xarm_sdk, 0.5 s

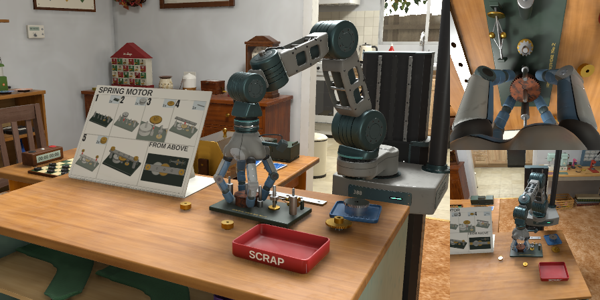R 566 -177 38, 0 0 -100, 66 -75 0, 61, tips 0 -39 158, 41 0 157, 0 41 157, -40 0 158. Base. Camera 1602 385 423, -84 -50 -23, -51 86 -1
arm.set_servo_cartesian([565.6, -177.5, 37.6, -180.0, 0.1, 41.2])
arm.set_gripper_position(325)
arm.move_thumb(0.0, -39.5, 157.8)
arm.move_index(40.8, 0.0, 157.4)
arm.move_middle(0.0, 40.9, 157.2)
arm.move_ring(-40.5, 0.0, 157.6)
base.move(0.0, 0.0, 0.0)

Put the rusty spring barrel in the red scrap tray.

arm.set_servo_cartesian([565.8, -177.3, 37.5, -180.1, 0.1, 41.2])
arm.set_gripper_position(190)
arm.move_thumb(0.0, -24.7, 154.2)
arm.move_index(24.2, 0.0, 153.2)
arm.move_middle(0.0, 26.4, 153.9)
arm.move_ring(-23.9, 0.0, 153.4)
